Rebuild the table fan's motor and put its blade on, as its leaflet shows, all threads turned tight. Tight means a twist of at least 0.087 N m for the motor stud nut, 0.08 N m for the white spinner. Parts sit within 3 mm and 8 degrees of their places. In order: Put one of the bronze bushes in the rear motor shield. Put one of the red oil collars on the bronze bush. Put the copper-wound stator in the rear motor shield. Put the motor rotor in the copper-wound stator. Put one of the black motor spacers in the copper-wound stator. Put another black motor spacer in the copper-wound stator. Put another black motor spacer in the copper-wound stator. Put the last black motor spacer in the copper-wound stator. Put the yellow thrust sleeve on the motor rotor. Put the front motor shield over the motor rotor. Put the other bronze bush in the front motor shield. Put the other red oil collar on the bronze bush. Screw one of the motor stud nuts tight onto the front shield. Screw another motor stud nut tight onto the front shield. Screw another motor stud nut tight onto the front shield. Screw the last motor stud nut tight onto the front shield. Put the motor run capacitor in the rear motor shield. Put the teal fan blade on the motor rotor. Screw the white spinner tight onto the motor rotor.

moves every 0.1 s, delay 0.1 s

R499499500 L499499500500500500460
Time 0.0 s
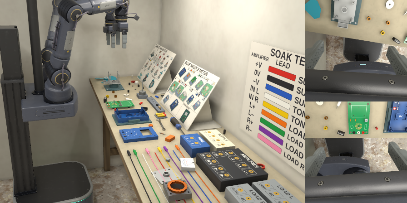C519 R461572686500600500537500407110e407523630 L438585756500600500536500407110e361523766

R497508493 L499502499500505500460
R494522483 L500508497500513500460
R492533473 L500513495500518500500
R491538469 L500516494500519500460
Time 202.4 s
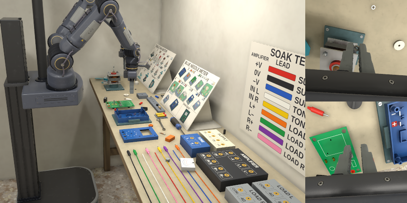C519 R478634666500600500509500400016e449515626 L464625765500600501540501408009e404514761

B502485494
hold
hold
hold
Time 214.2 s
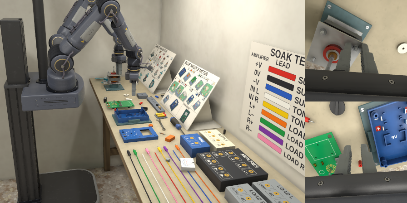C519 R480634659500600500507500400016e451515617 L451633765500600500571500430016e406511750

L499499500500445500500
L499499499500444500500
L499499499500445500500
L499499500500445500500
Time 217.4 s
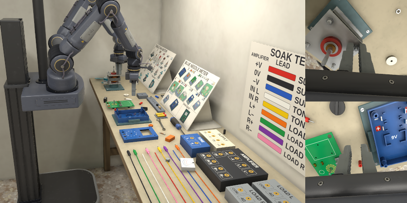C519 R480634659500600500507500400016e451516617 L451633765500600500581500441009e407511748

L500500500500556500500
L500500499500556500500
L500500499500555500500
L500500499500555500500
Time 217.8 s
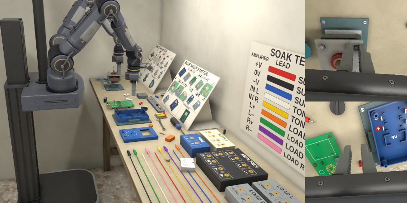C519 R480634659500600500507500400016e451516617 L451633765500600500510500401009e404512755

L500500499500555500500
L500500499500556500500
L500500499500555500500
L500500499500555500500
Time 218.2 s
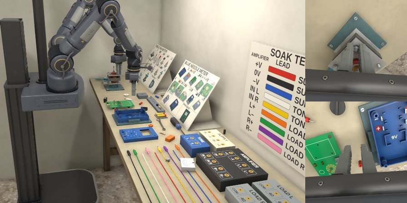C519 R480634659500600500507500400016e451516617 L451633765500600501433500426009e400514761

L500500499500554500500
L500500498500555500500
L500500498499555500500
L500500498499556500500
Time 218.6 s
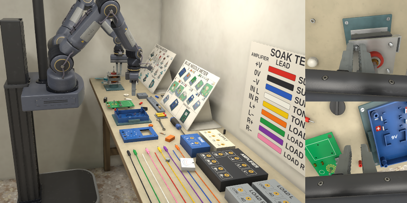C519 R480634659500600500507500400016e451516617 L451633765500600501400500499009e397517766

L499500498500556500500
L499500498500555500500
L499500499499556500500
L499500499499554500500
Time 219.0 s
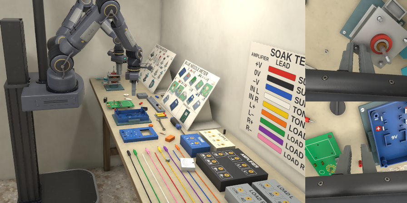C519 R480634659500600500507500400016e451516617 L451633765500600501434500575009e395520771

L499500499500551500510
L499500499500532500507
hold
hold
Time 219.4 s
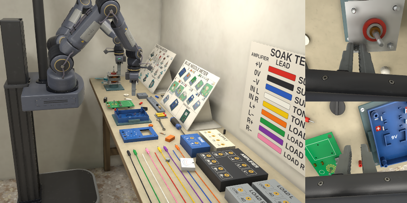C519 R480634659500600500507500400016e451516617 L451633765500600500487500599012e393523775

L499499499500500500500
hold
hold
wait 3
L499499499500477500500
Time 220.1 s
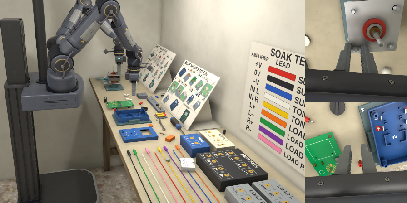C519 R480634659500600500507500400016e451516617 L451633765500600500487500599016e393523775

L499499499500453500500
L499499500500445500500e506494492
L500500500500445500500
L499500499500445500500
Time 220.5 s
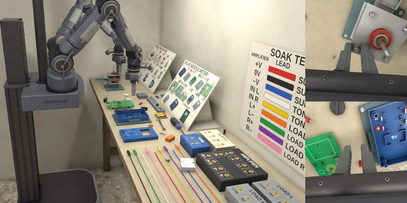C519 R480634659500600500507500400016e451515617 L451633765500600500437500578016e394521772

L499499499501444500500
L499498499501444500500
L500499499500445500500
L499500499500444500500
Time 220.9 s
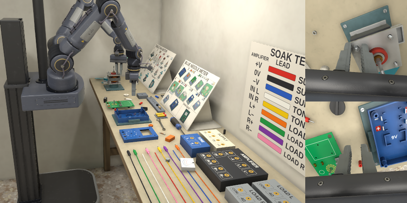C519 R480634659500600500507500400016e451515617 L451633765500600501400500506016e397517767

L499499500500446500500
L499499500500444499500
L499499500500444500500
L499499499500445500500
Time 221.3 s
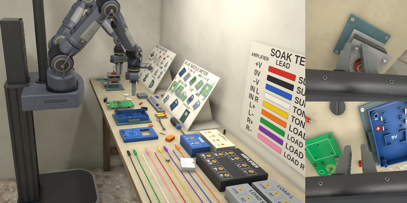C519 R480634659500600500507500400016e451515617 L451633765500600500430500429016e400515762

L499500499501444500500
L499500499500444500500
L499499499500445500500
L499499500500445500500
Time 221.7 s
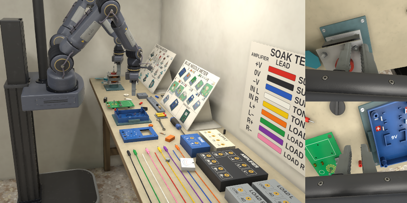C519 R480634659500600500507500400016e451515617 L451633765500600500506500400016e403513756

L499499499500445500500
L500499499500444500500
L500499500500444500500
L499500500500444500500
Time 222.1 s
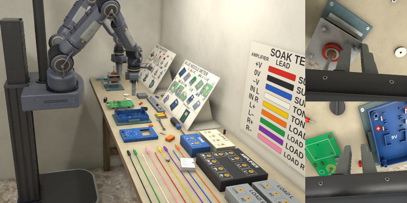C519 R480634659500600500507500400016e451515617 L451633765500600500578500437016e407511749

L499500499500445500500
L499499499501446500500
L499499499501444500500
L499499499500444499500
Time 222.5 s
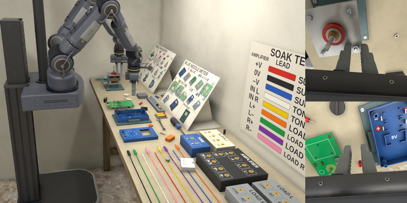C519 R480634659500600500507500400016e451515617 L451633765500600500599500515016e411511742

L499499500500445499500
L499500500500444500500e510503483
L499500500500446500500
L499499500500446500500
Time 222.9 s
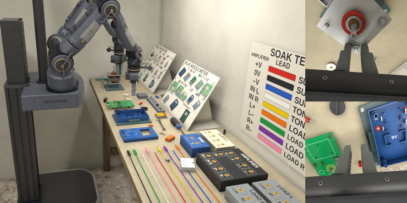C519 R480634659500600500507500400016e451515617 L451633765500600500554500584016e416512734

L499499499500449500500
L499499499500468500500
hold
L499500500
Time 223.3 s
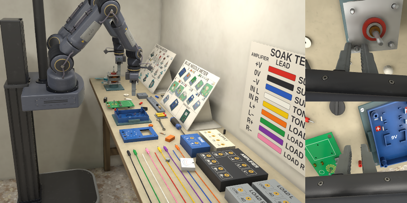C519 R480634659500600500507500400016e451515617 L451633765500600500488500599016e420513726

L499500500500501500484
hold
hold
hold
hold
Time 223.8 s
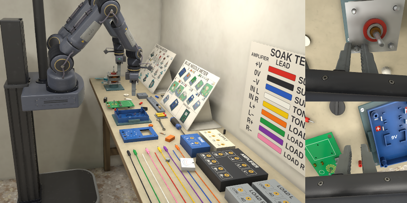C519 R480634659500600500507500400016e451515617 L451633765500600500487500599016e420513726

L499499499500500500500
hold
hold
L499499499500523500500
L499499499500546500500
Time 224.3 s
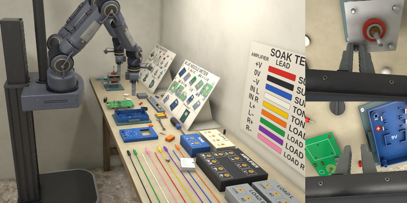C519 R480634659500600500507500400016e451515617 L451633765500600500491500600009e420513726

L499499499500555500500
L499499499499556500500
L499499499499556500500
L499499499499556500500
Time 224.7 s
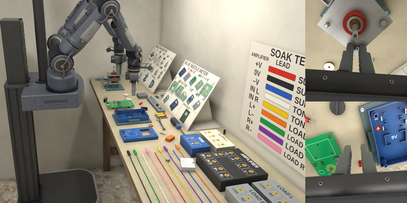C519 R480634659500600500507500400016e451515617 L451633765500600501566500575009e416511734

L499499499500556500500
L499499499500555500500
L499499499499555500500
L499499499499555500500
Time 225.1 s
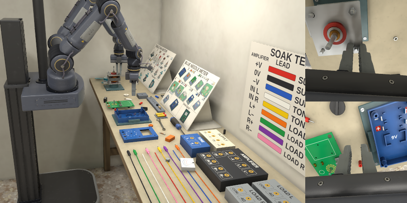C519 R480634659500600500507500400016e451515617 L451633765500600501600500500009e411511742

L499499499500555500500
L499499499500555500500
L500499499500555500500
L500499499500555501500
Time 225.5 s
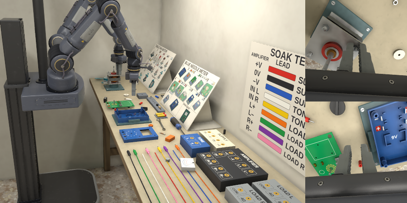C519 R480634659500600500507500400016e451515617 L451633765500600501567500426009e406511750

L500499499499555501500
L500499499499554500500
L500499499500556499500
L500499499500556499500
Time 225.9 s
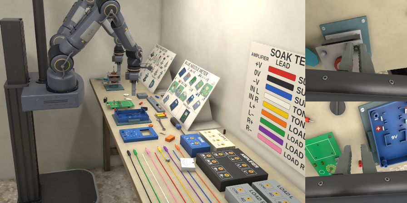C519 R480634659500600500507500400016e451515617 L451633765500600500489500401009e403513757

L500499499500555500500
L500499499500556500500
L500499499500556500500
L500499499500555500500
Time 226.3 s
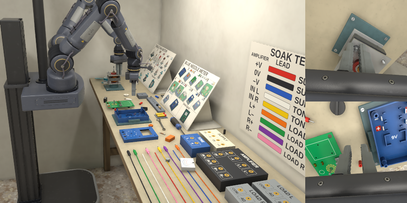C519 R480634659500600500507500400016e451515617 L451633765500600501419500441009e400515763

L500499499499555500500
L499499499499555500500
L499499499500555500500
L499499499500555500500
